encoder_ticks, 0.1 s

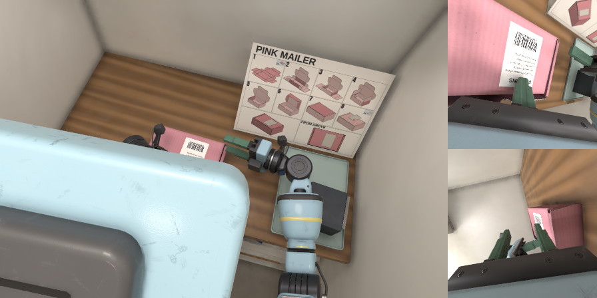R joints 26 23 -5 79 100 -68 11, 519 -203 135, 39 91 -17, -6 -16 -98, 50. L joints 38 -3 -40 87 30 -83 34, 457 -82 83, 22 -48 -85, -25 -87 43, 0. Torso joints 520. Base. Camera 117 -156 915, 44 -4 -90, 5 -100 6
2342,2311,1992,2947,3185,1269,2177,50,2476,2013,1598,3039,2390,1109,2433,0,520,0,0,2048

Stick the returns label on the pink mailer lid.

2342,2312,1992,2951,3185,1269,2178,50,2489,2012,1604,3065,2395,1072,2448,40,519,0,0,2048
